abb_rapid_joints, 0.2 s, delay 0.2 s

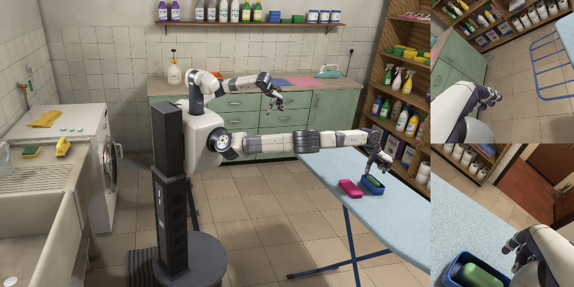R joints -49 120 32 59 106 -47 19, 623 -635 974, 0 0 -100, 89 -45 1, 49, tips 15 3 125, 15 90 126, 6 44 74, -10 41 66, -22 39 59. L joints 103 14 -75 87 66 -97 68, 589 -15 1079, 0 0 -100, -100 0 0, 96, tips 15 12 123, 21 -106 124, 4 -106 125, -13 -107 122, -28 -104 102. Torso joints 592. Base. Camera -719 -1156 1731, 54 71 -46, 80 -60 2
T_ROB_R: MoveAbsJ [-48.7,119.8,32.1,59.3,105.5,-47.3,19.1], vmax, fine, tool0;
T_ROB_R: g_MoveTo 48.7;
T_ROB_R: Set_thumb [15.4,3.0,124.8];
T_ROB_R: Set_index [15.4,89.7,125.8];
T_ROB_R: Set_middle [6.0,43.7,73.9];
T_ROB_R: Set_ring [-9.5,40.5,65.9];
T_ROB_R: Set_little [-21.6,39.4,59.2];
T_ROB_L: MoveAbsJ [102.6,14.3,-75.1,87.3,65.9,-96.7,68.5], vmax, fine, tool0;
T_ROB_L: g_MoveTo 96.0;
T_ROB_L: Set_thumb [15.1,12.0,123.1];
T_ROB_L: Set_index [21.1,-105.7,124.2];
T_ROB_L: Set_middle [4.0,-106.2,125.3];
T_ROB_L: Set_ring [-12.5,-106.9,121.6];
T_ROB_L: Set_little [-28.1,-104.4,102.2];
Set_torso [591.8];
Set_base [0.0,0.0,0.0];

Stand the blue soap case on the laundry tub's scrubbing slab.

T_ROB_R: MoveAbsJ [-53.6,118.7,31.5,60.9,104.8,-41.3,20.6], vmax, fine, tool0;
T_ROB_R: g_MoveTo 44.5;
T_ROB_R: Set_thumb [15.4,6.4,124.7];
T_ROB_R: Set_index [15.3,86.6,125.8];
T_ROB_R: Set_middle [6.0,43.7,74.9];
T_ROB_R: Set_ring [-10.5,40.5,65.9];
T_ROB_R: Set_little [-21.4,39.4,58.7];
